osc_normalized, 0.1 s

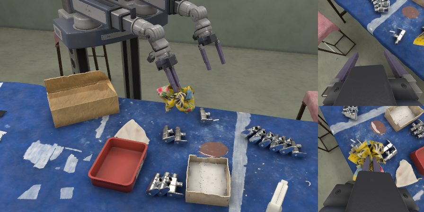R 667 -52 155, 54 10 -84, 19 -98 0, 8. L 605 209 159, 57 4 -82, 7 -100 0, 80. Camera 1550 -708 885, -68 43 -60, 54 84 -1

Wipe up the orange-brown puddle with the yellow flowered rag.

[0.077, 0.004, 0.002, 0.000, 0.000, 0.000, 0.89, 0.000, 0.000, 0.000, 0.000, 0.000, 0.000, -1.00]
